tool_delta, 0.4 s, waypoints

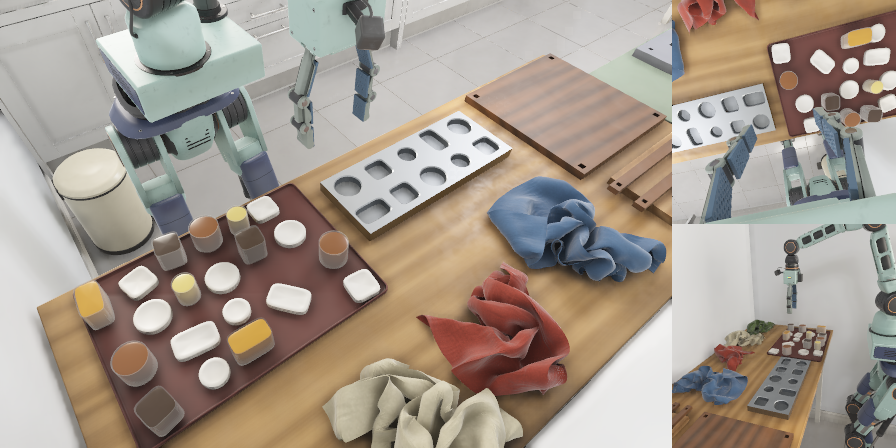R 6 388 490, 0 100 1, -78 0 -62, 85. Base. Camera 669, 2 78 62, 100 -2 0

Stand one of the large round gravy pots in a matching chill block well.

R536523645500501500479
